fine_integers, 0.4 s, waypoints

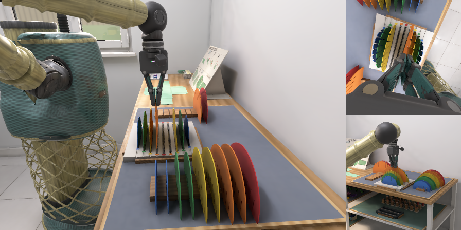R 579 -290 166, 2 -3 -100, -96 -30 -1, 2. Camera 781 -879 364, -22 90 -38, 97 24 -1
57872,-28964,16555,25159,-18553,542,157

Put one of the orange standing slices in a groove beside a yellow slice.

57896,-29019,16232,25156,-18546,541,1
